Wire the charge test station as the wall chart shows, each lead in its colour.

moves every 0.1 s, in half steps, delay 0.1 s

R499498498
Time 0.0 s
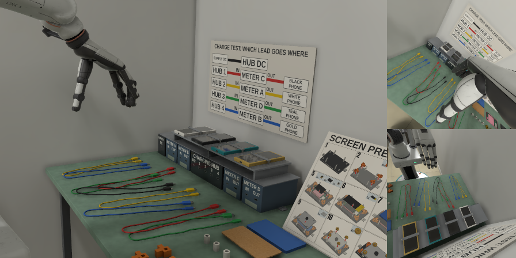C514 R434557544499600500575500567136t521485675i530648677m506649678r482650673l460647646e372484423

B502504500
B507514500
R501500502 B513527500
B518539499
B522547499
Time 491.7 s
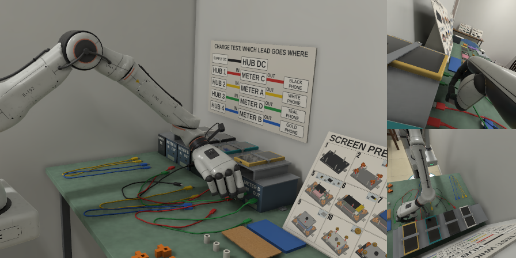C514 R537630534535594496540481410000t525558654i527574656m509564589r486561579l469560572e425517518

hold
hold
hold
hold
hold
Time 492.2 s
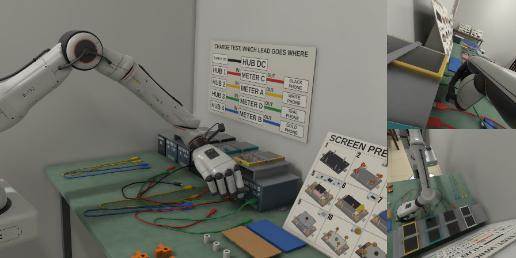C514 R537630534535594496540481410000t525558654i527574656m509564589r486561579l469560572e425517518

hold
hold
hold
hold
hold
hold
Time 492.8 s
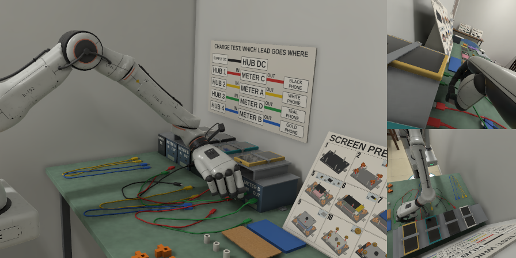C514 R537630534535594496540481410000t525558654i527574656m509564589r486561579l469560572e425517518

hold
hold
hold
hold
hold
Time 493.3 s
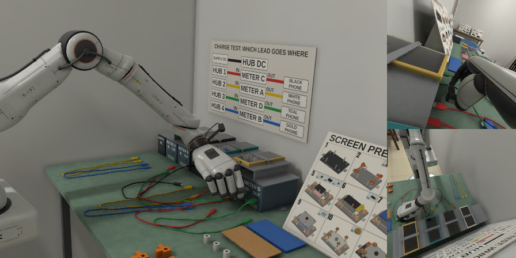C514 R537630534535594496540481410000t525558654i527574656m509564589r486561579l469560572e425517518

hold
hold
hold
hold
hold
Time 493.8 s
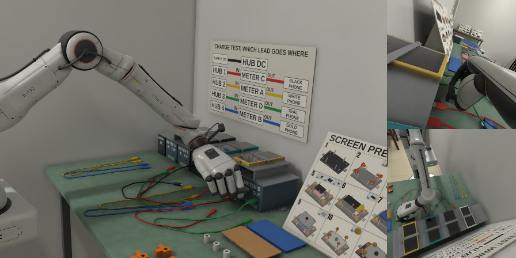C514 R537630534535594496540481410000t525558654i527574656m509564589r486561579l469560572e425517518

hold
hold
hold
hold
hold
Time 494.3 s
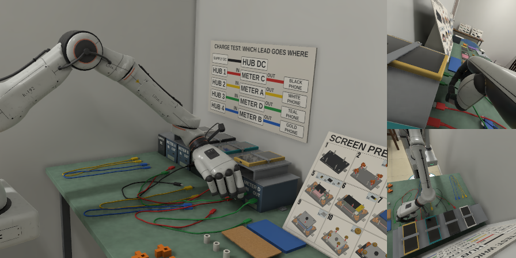C514 R537630534535594496540481410000t525558654i527574656m509564589r486561579l469560572e425517518

hold
hold
hold
hold
hold
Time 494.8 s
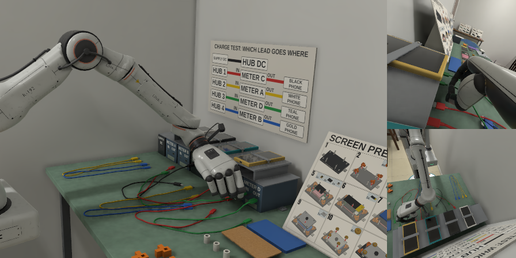C514 R537630534535594496540481410000t525558654i527574656m509564589r486561579l469560572e425517518

hold
hold
hold
hold
hold
hold
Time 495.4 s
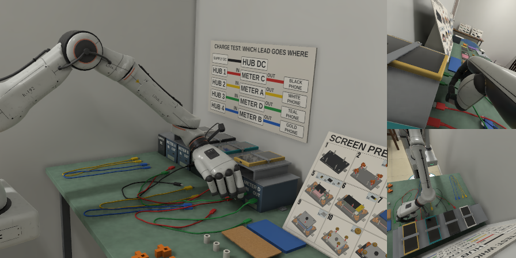C514 R537630534535594496540481410000t525558654i527574656m509564589r486561579l469560572e425517518

hold
hold
R490500486
R493500481
R491496484
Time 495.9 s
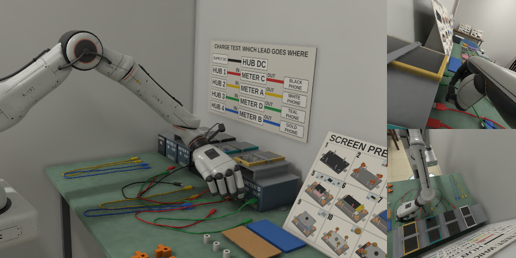C514 R538630533535594496540481410000t525558654i527573656m509564589r486561579l469560572e426517518

R489492489i504483489
R486490494t502518490
R482492497
R483496499
R482498501
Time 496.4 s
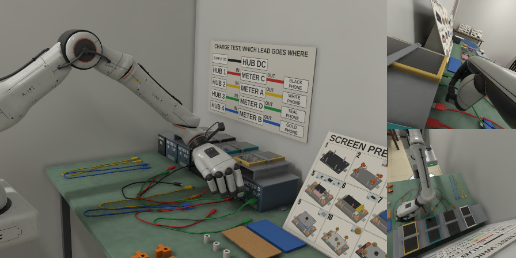C514 R537629534535594495540481410000t525558655i527573657m509564589r486561579l469560572e425517518

R482502501
R483506499
R486508496
R485510492t502518490
R489510489
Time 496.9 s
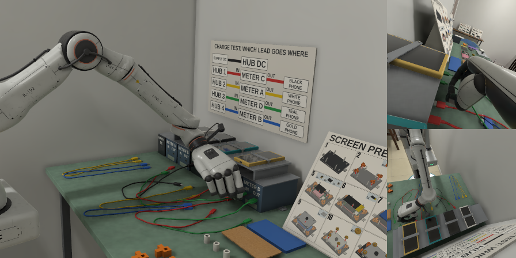C514 R537630535535594496540481410000t525558654i527573657m509564589r486561579l469560572e425518519

R490508486
R491506482
R491502482
R491498482
R489496484i504483489
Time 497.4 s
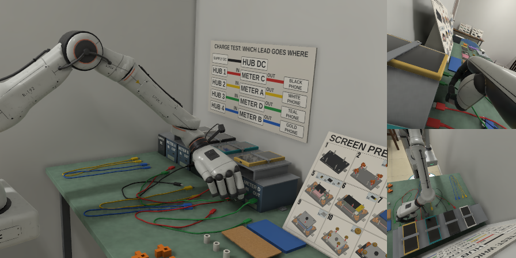C514 R538630533535594496540481410000t525558654i527573656m509564589r486561579l469560572e426517518

R488494487
R487492489
R485490492
R482492497
R481496499
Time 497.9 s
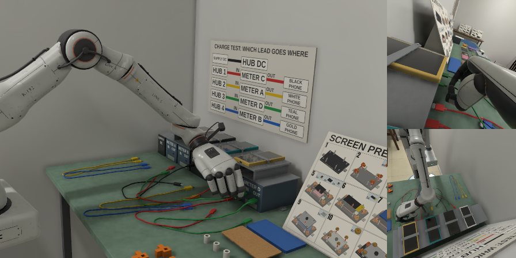C514 R537629533535594495540481411000t525557655i527573657m509564589r486561579l469560572e425517518

R481500499t502519489i504483488
R483502499
R482506497
R484508494i504482488
R485510492
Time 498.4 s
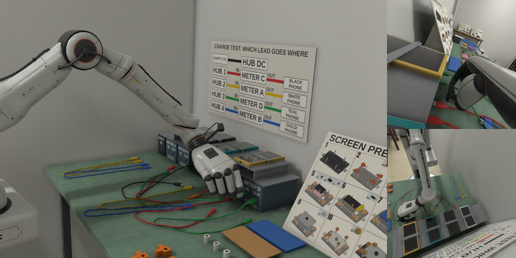C514 R537630534535594496540481410000t525558655i527573657m509564589r486561579l469560572e425517519

R486510487
R489510484
R491506482
R491504482
R489500482
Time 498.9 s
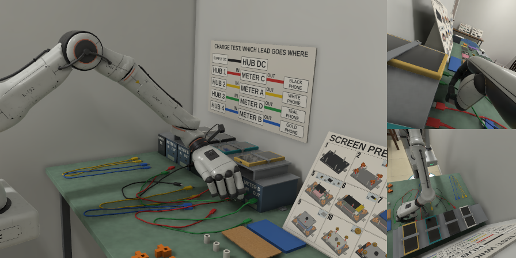C514 R538630533535594496540481410000t525558655i527573657m509564589r486561579l469560572e426518518

R489496482
R485498490
R482502497
R482502495
hold
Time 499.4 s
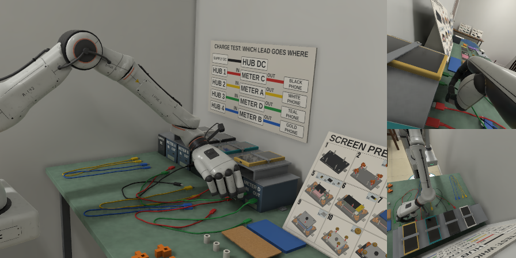C514 R537630534535594495540481410000t525557655i527573657m509564589r486561579l469560572e425517518

hold
hold
hold
hold
hold
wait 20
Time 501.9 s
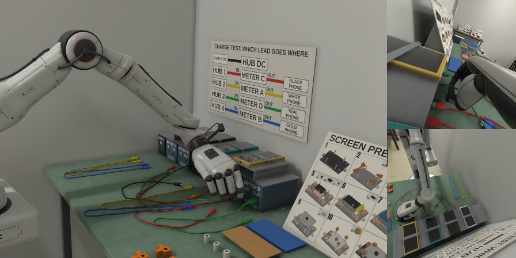C514 R537630534535594496540481410000t525557655i527573657m509564589r486561579l469560572e425517518

hold
hold
hold
hold
hold
hold
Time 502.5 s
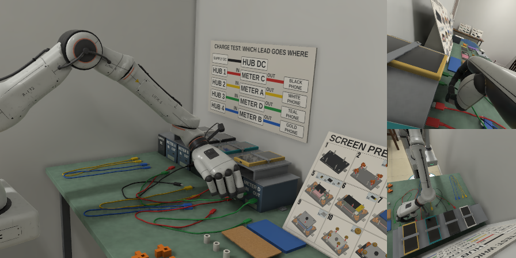C514 R537630534535594496540481410000t525557655i527573657m509564589r486561579l469560572e425517518

hold
hold
hold
hold
hold
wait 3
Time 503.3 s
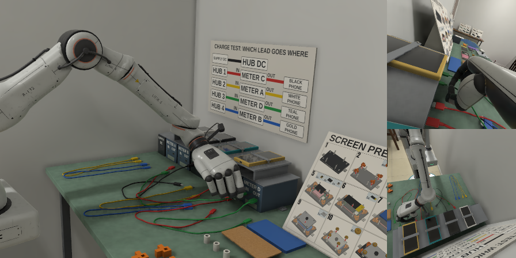C514 R537629534535594496540481410000t525557655i527573657m509564589r486561579l469560572e425517518

hold
hold
R485500490
hold
hold
R485502490
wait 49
